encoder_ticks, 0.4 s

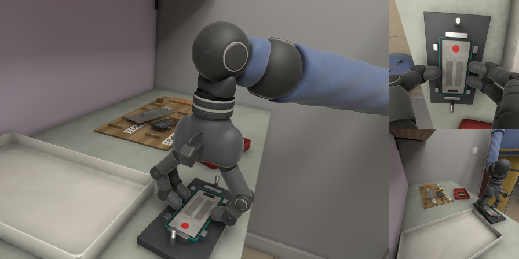R joints 25 -7 -14 76 -3 -101 53, 837 -23 27, 0 0 -100, 82 -58 0, 49, tips 0 -36 160, 15 35 161, -15 35 162. Torso joints 930. Base. Camera 919 308 318, -16 -91 -39, -99 13 11
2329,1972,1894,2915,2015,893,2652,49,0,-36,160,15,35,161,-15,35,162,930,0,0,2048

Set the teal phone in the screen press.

2330,1971,1895,2925,2016,881,2651,51,0,-37,162,15,37,164,-15,37,164,930,0,0,2048
